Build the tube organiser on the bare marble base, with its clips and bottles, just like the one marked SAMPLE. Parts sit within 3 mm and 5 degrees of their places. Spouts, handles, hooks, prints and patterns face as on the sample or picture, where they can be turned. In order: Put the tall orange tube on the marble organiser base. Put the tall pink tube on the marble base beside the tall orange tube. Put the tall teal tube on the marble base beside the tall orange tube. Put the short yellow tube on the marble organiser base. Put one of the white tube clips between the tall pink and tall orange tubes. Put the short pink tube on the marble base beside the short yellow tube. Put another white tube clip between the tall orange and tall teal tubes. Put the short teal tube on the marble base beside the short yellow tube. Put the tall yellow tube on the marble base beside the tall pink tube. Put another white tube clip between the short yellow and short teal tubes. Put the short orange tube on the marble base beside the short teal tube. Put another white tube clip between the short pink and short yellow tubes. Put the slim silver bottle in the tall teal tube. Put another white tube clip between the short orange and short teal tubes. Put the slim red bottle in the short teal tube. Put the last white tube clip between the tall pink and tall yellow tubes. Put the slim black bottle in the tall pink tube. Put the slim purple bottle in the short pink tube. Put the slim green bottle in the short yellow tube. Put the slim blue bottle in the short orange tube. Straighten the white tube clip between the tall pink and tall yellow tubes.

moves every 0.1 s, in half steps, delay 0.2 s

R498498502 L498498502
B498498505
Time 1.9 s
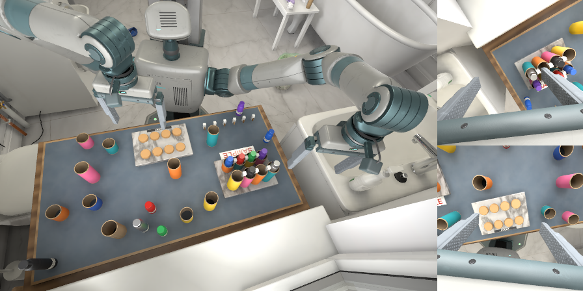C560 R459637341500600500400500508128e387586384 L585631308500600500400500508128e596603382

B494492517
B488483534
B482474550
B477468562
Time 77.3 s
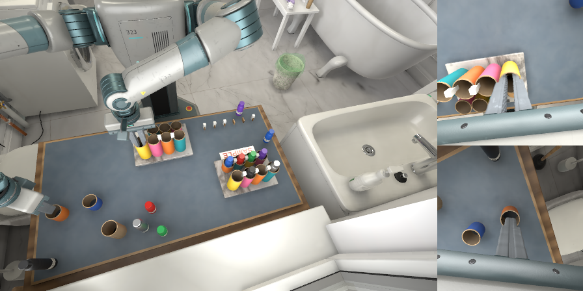C560 R394676285500600500403500526000e337595347 L454670340500600500404500473001e525577379

L502492504500500500495
L502494504
hold
R500498502 L502496502
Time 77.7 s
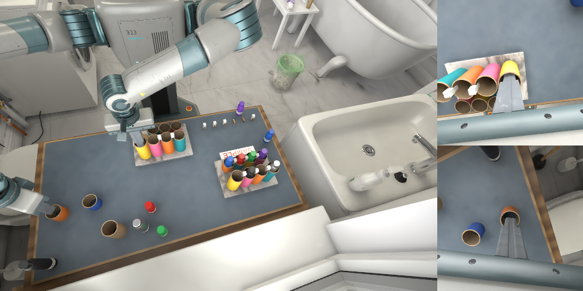C560 R394676285500600500403500526000e337595347 L454670340500600500404500473000e525577379

L502486502
L502470502
L502448502
L506430504
L520426513e517464527
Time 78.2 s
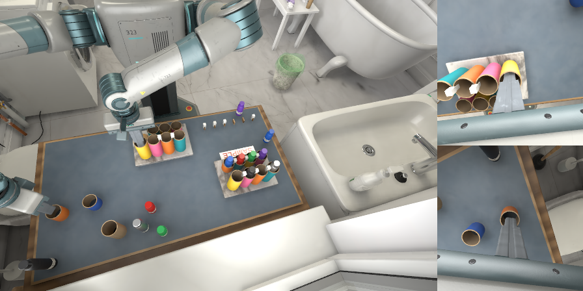C560 R394676285500600500403500526000e337595347 L454668340500600500404500473000e525575380

L539432525500500500520
L567450542
L590468555
L610488564e606484552
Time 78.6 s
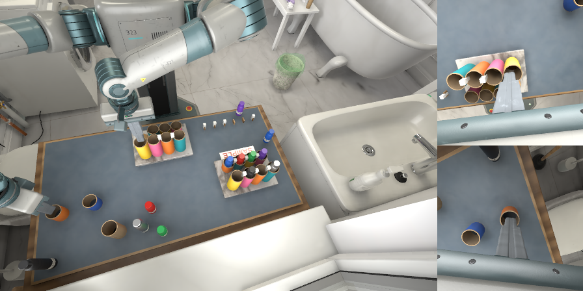C560 R394676285500600500403500526000e337595347 L457657342500600500404500473020e530569385

L618504568e612492556
L622518570e612500558
L619528572e612510558
L619536572e610518560
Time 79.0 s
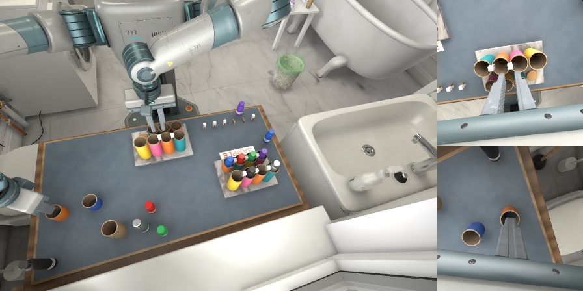C560 R394676285500600500403500526000e337595347 L474655352500600500404500473020e548567394

L617540572e608524562
L616546570e604530564
L614550568e602536566
L612556568e598542568
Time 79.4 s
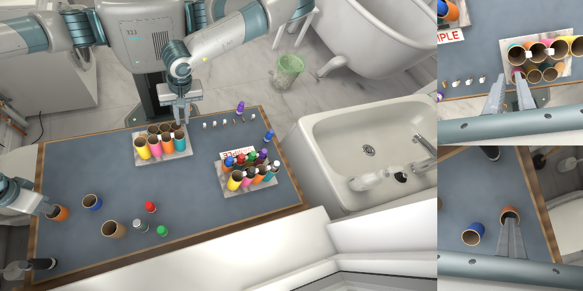C560 R394676285500600500403500526000e337595347 L493661363500600500404500473020e566569405

L608560564e592548565
L596562557e580548559
L578562549
L553554536
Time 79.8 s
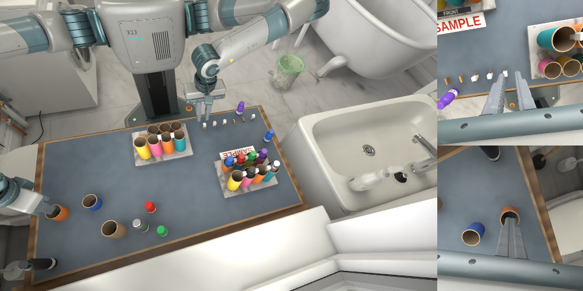C560 R394676285500600500403500526000e337596347 L511670373499600500404499473020e582576416

L531542523
L516526511
hold
hold
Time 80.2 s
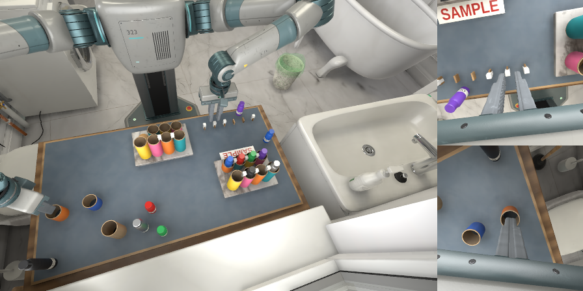C560 R394676285500600500403500526000e337596347 L519679379500600500404500473020e588582420

hold
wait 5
L500506500
L500514498
L500528498
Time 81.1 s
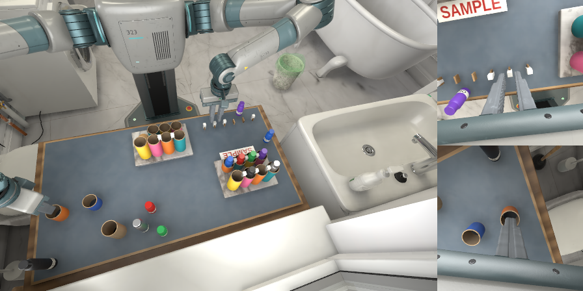C560 R394676285500600500403500526000e337595347 L520680379500600501404500473020e588582420

L500534500
L500532502
L500524502
L500512502
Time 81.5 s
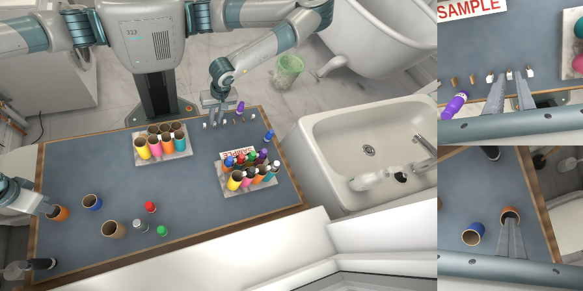C560 R394676285500600500403500526000e337595347 L520684378500600501404500473020e588585418

hold
hold
hold
L500500502498500500480
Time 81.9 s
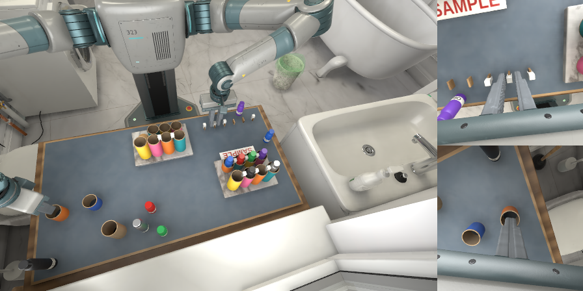C560 R394676285500600500403500526000e337595347 L520686378500600501404500473020e588586417

hold
hold
hold
hold
L500498502
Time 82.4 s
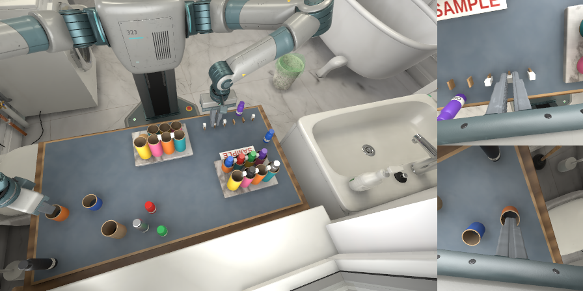C560 R394676285500600500403500526000e337595347 L520686378500600500404500473011e588586417

L500492502
L500480502
L496464502
L490452500e490472508
L476444495e476464497
L456442488
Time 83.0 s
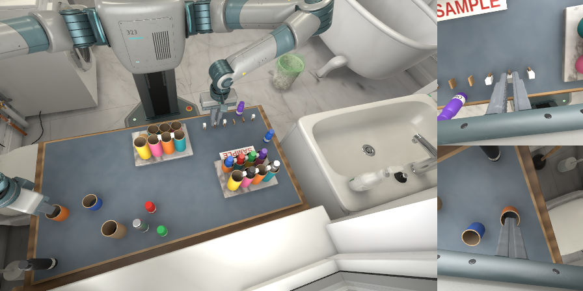C560 R394676285500600500403500526000e337595347 L520683378500600500404500473011e587584419

L431442481
L405444475
L383448468e405454427
L371454463e391456420
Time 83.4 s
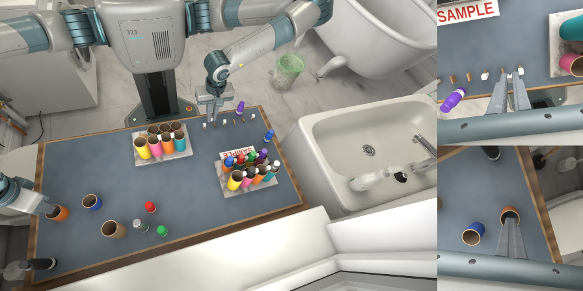C560 R394676285500600500403500526000e337595347 L512674376500600500404500473011e580576414

L365460463e385464420
L363468463e383474422
L365478463500500502500e383482426
L371488465e386492432
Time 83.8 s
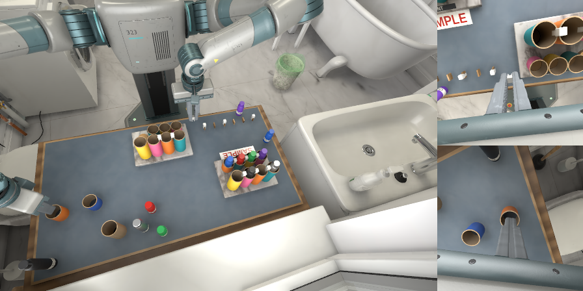C560 R394676285500600500403500526000e337595347 L492667370501600500404501473011e562569401

L387498470e398500440
L409508477e418508451
L437518484e441512462
L460526491e463518471
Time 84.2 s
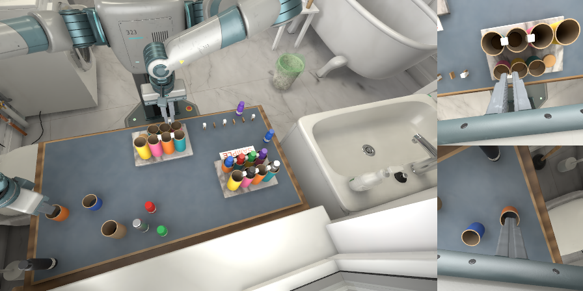C560 R394676285500600500403500526000e337595347 L472665364501600501404501473011e544568391

L480526497e479516481
hold
hold
L500500502
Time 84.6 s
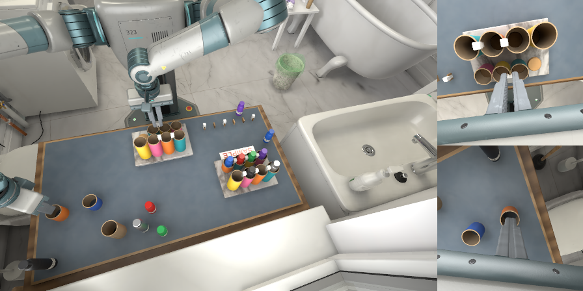C560 R394676285500600500403500526000e337595347 L465669362500600500404500473011e539570388

hold
hold
R502508500 L504502502
R502520500 L504506502
R502536500e502528488 L504508502
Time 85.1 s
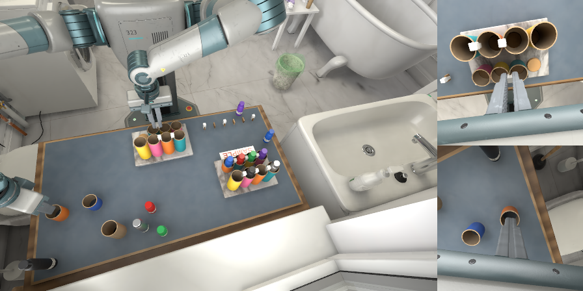C560 R394676285500600500403500526000e337596347 L465670362500600500404500473011e539570388

R502546502e499542486 L502510502
R500544502 L502514502
R500534502 L502518502
L502524502
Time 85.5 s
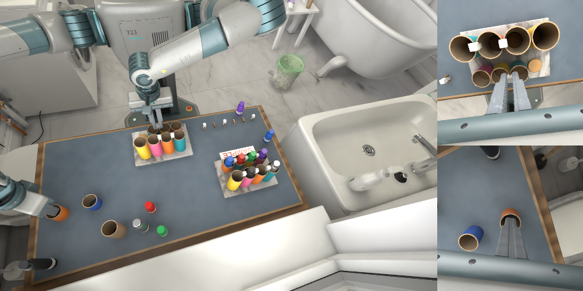C560 R395683285500600500403500526000e336601346 L465672362500600500404500473011e539571387

R502506504500500500517 L502526502
L500522502
hold
L500506504
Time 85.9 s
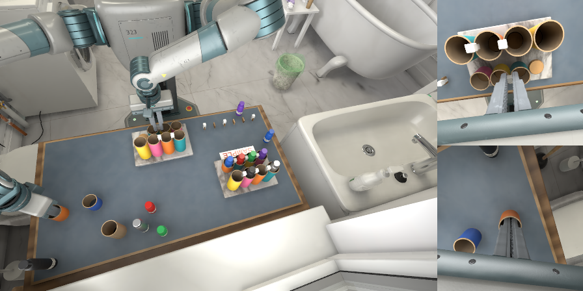C560 R395685285500600500403500526012e336602345 L465675362500600500404500473011e539572386

R502496500 L500502504500502500513
R502486502
R504474510
R513464534
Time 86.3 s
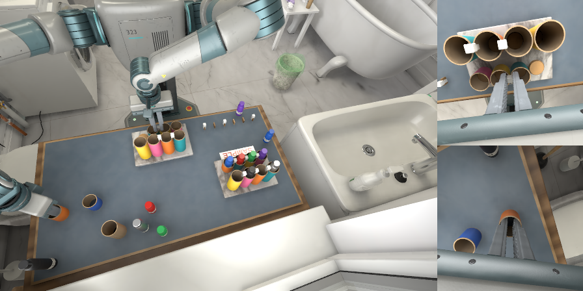C560 R395685285500600500403500526012e336602345 L465675362500600500404500474024e538572386

R524462565 L502492504
R537466597 L502482504
R546470620 L502470502
R553474632e483474521 L506458502
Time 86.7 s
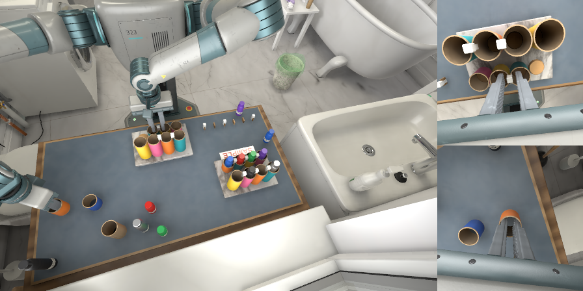C560 R397680292500600500403500526012e333599348 L465675362500600500403500474024e539572386

R559474638 L514452506
R567478637 L530456511
R575480635 L547464518500500500496
R583482629e540464487 L575478525e569492540
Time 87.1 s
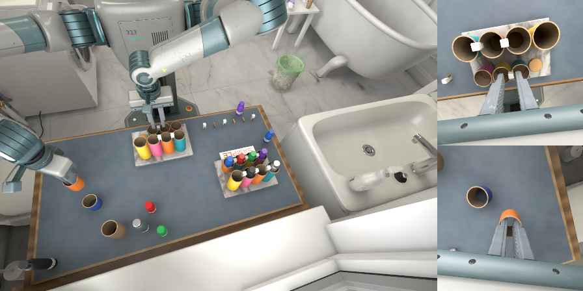C560 R406676313500600499403500526012e331595351 L467668362500600500403500474024e541569389

R592484625e557458480 L599490532e588498551
R600486620e575454473 L621504538e606508560
R606490614e593454467 L631516543500498500500e616520566
R610496608e609456462 L634532545e618532566
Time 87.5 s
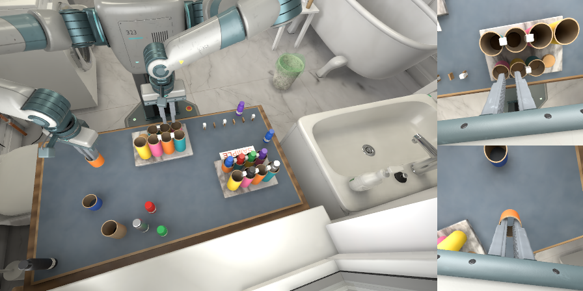C560 R420673333500600499403500526012e338589349 L480666367500600500403500474020e554568397

R612500602e621458462 L629542541e610540566
R607508592e623468464 L611550538e592542553
R595516577e617478470 L587552529e571542541
R570522557 L557548520e545536522
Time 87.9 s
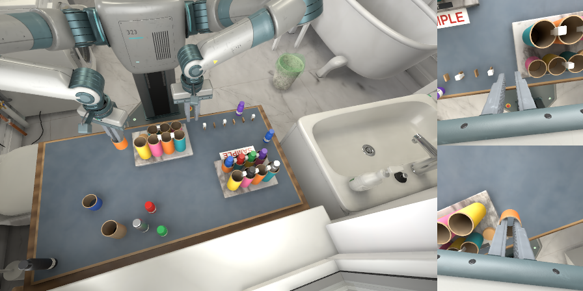C560 R437673349499600499403500526012e357581344 L501672373500600500404500473020e573574408

R547524538 L534542511e528530507
R523518521 L516528507e512518498
hold
hold
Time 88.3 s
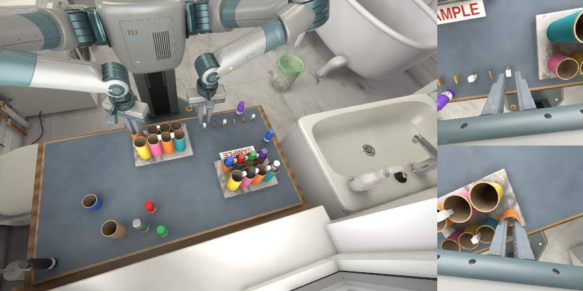C560 R447677357500600500403500526012e369579340 L509679376500600500404500473020e579579411

hold
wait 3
R498500500
hold
hold
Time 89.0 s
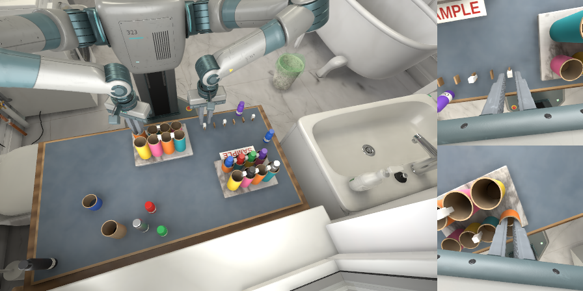C560 R447677357500600500403500526012e370580340 L509680376500600500404500473020e579579411

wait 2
R504502506
R508506510
R510508510
R508510508 L500500502
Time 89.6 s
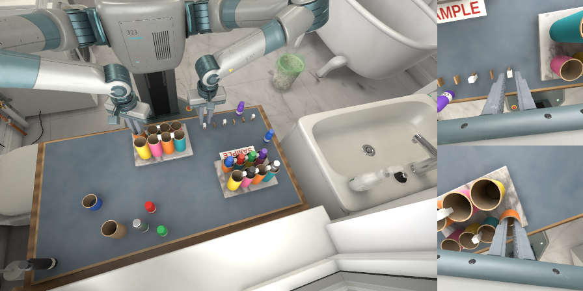C560 R447678357500600500403500526012e370580340 L509680376500600500404500473020e579579411

R504512504 L500506502
R502518504 L500514502
R500522502 L500526500
R500526502 L500534500
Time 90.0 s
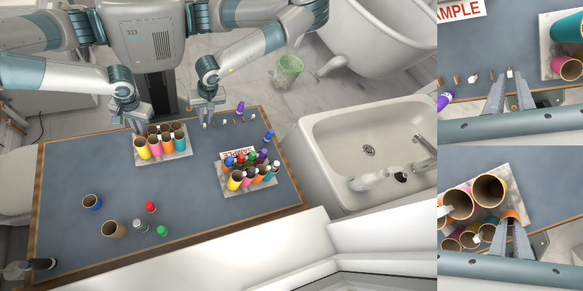C560 R449680358500600500403500526012e372581339 L509680376500600500404500473020e579579410

R498524502 L498532500
L498524502
R498510502
R498506502
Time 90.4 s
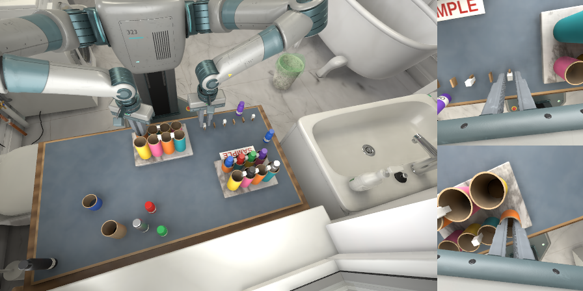C560 R449682358500600500403500526012e373582338 L509685376500600500404500473020e579582408

R498504502
R498504502500500500494 L500498500500500500480
R498504502500500500494
R498502502500500500495
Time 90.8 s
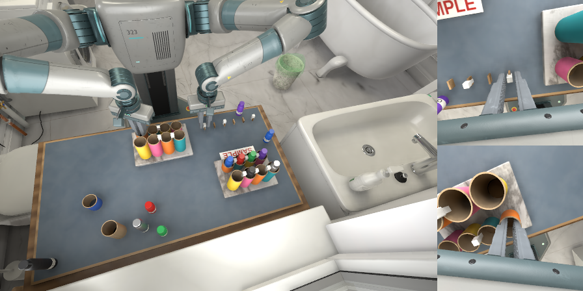C560 R449682358500600500403500526011e373583338 L509686376500600500404500473018e579583408

hold
hold
hold
R500494502 L500496502
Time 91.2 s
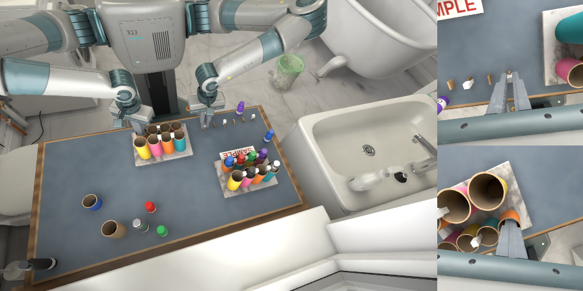C560 R449682358500600501403500526000e373583338 L509686375500600500404500473011e579583408

R500484502 L500488502
R500468502 L498474502
R500440502e489466520 L492454500
R500416500 L482436497
R500400488 L458424490
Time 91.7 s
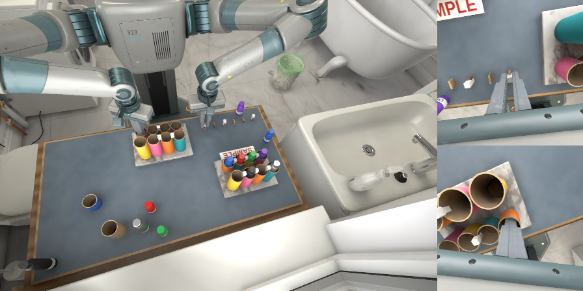C560 R449680358500600501403500526000e371581339 L509684375500600500404500473011e579581409

R503398470500500500530 L435422484e447450480
R508408436 L409428475e423450461
R513418406 L393436470e408454451
R516434381 L385452468e402466442
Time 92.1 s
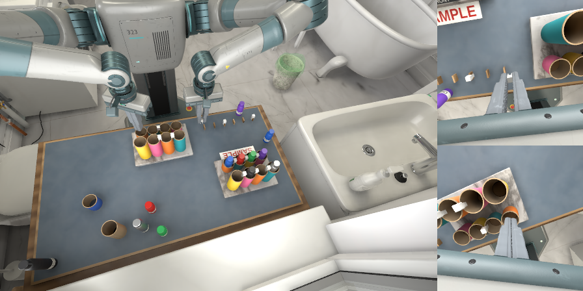C560 R449664356500600500403500526029e367574344 L503673374500600500404500473011e572573407

R519446367 L385466468500502502500e402476442
R521460359 L399490474
R521470357e539520479 L419508479
R523480353e549522478 L448524488
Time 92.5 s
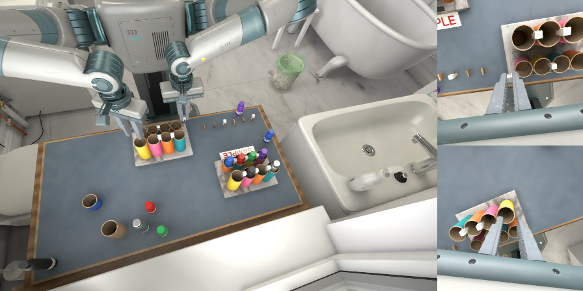C560 R452654337500600501403500526030e368575343 L485665368501600500404501473011e556568398

R523486353 L472528493
R523492351 L490522500
R523496351
R523504351
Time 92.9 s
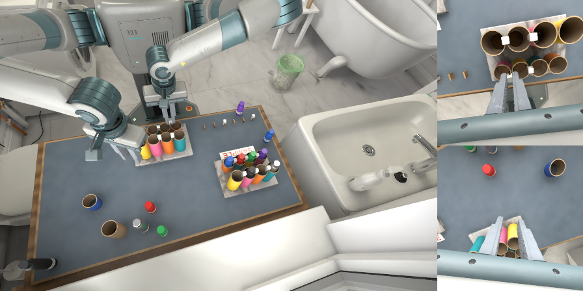C560 R456650313500600502403500526030e376579339 L476669366500600500403500474011e549569393

R523512355e595544473
R521522367 L500498502
R518530385
R513532416
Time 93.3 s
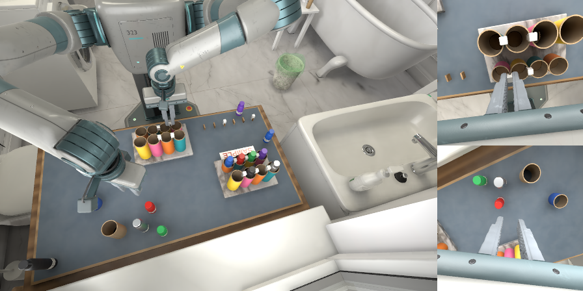C560 R459651289501600502403500526030e390586335 L476670366500600500403500474011e549570393

R508532446
R505524474
R502512490
hold
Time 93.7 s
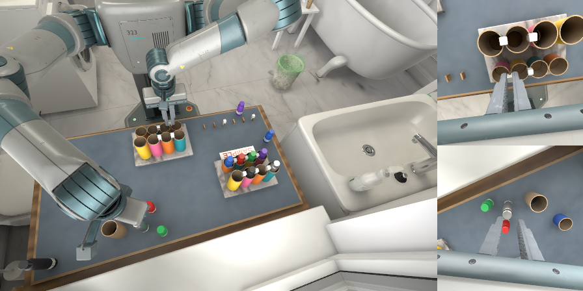C560 R461656275500600502403500526030e399592333 L476670365500600500403500474011e549569393

hold
hold
hold
hold
R500498504
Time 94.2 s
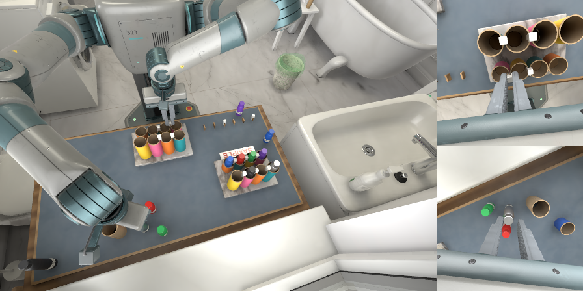C560 R461657274500600501403500526030e399593333 L476669366500600500403500474011e549570393

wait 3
R504500504 L500502500
R506502504 L498506498
R506506504 L498510498
R506512502 L500512500
R502522502 L500514502
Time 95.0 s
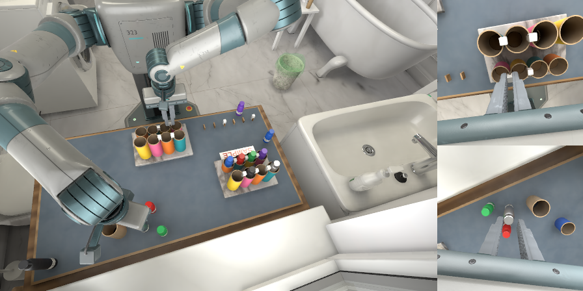C560 R462658275500600501403500526030e399593333 L476670365500600500403500474011e549570392

R502530502 L500518504
R500528502 L500524502
R500522502 L500526502
L500522502
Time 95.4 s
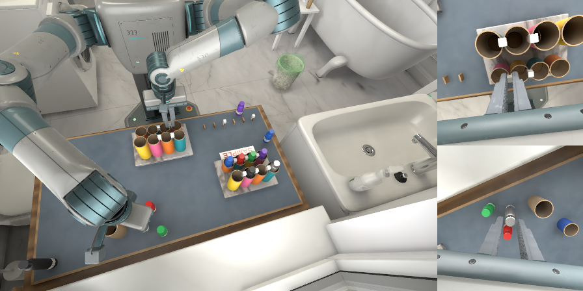C560 R463661275500600501403500526030e399595332 L476673365500600500403500474011e549571391

R500506502500500500482
L498504502
L498502502500500500513
R500498502
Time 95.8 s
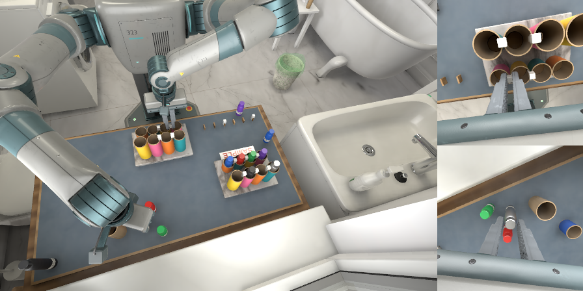C560 R463664275500600501403500526030e399596332 L476675365500600500404500474011e549572390

L500500502
hold
R500494504
R500484504
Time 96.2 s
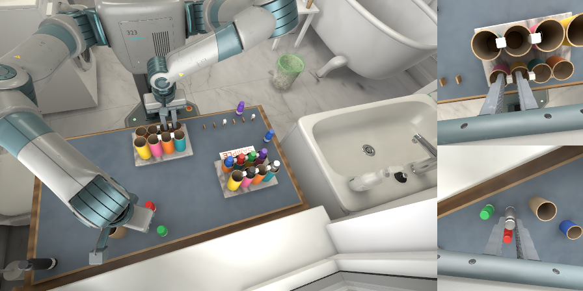C560 R463664274500600501403500526021e399596332 L475676365500600500403500474024e548573390

R500468504 L500496502
R500442502 L500484502
R500420504 L500472502
R505404516 L504458504
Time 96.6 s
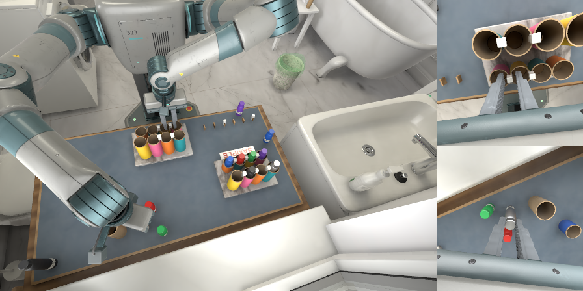C560 R462661275500600501403500526021e399594332 L476675365500600500403500474024e549572390

R511396534e515446523 L512454506e513480520
R520400563 L528456511e527482529
R527406589 L545464516500500500496e545488536
R534418611 L573476525e570500547
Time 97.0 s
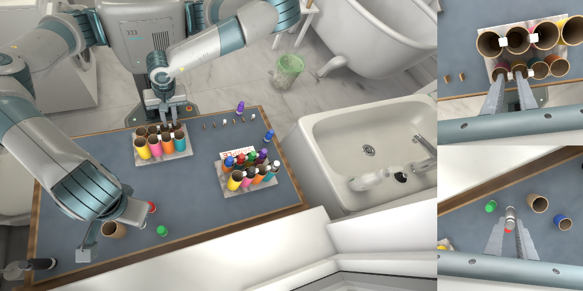C560 R463647277501600501403500526021e400586335 L476669365500600500403500474024e551569394

R538430621 L597486532e590508559
R539442628 L619498538e605518572
R541450632 L631506541e613526582
R541456636 L637516543e615536588
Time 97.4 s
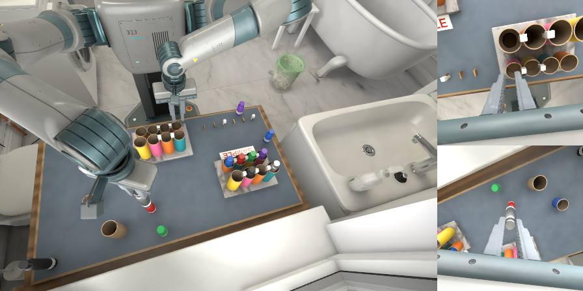C560 R469634294500600500403500526021e397575340 L488665369500600500403500474020e563569403

R541462638 L636524545e611544590
R541470640 L633532543e605550590
R543476640 L627540541e595556587
R543484640 L609544536
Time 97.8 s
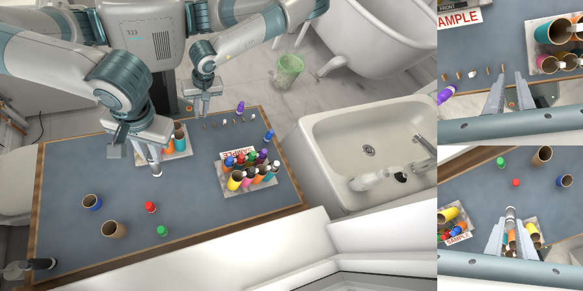C560 R475627315500600500403500526021e396567345 L510668376499600500403499474020e582575418

R541492636 L587548529500498498500
R538504625 L559544520
R530514607 L536538513
R519524575 L516524507
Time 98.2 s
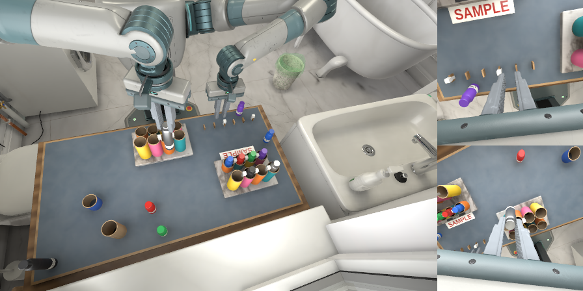C560 R483625337500600500403500526021e399561350 L527675381499600500404499474020e594584430

R510526544e516498503 L504512502
R503520522500500500500
hold
hold
